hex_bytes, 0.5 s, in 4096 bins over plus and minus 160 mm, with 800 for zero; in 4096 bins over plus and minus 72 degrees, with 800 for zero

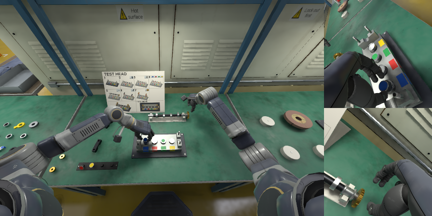R 190 586 516, 0 100 0, -4 0 100, 40, tips 15 19 124, 24 74 126, 6 74 125, -10 40 66, -21 39 60. L -94 612 308, 0 100 0, -100 0 -2, 24, tips 15 -26 124, 24 -65 126, 6 -65 125, -10 -40 61, -22 -39 56. Base. Camera 710, 0 76 66, 100 0 0

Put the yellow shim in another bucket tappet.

80080080080080080095980080080080080080080080080080080080080080080092EB465C37FE7FA8909F17FF80B7FA8017E98018007E880280180182D7FF7FE830800800800
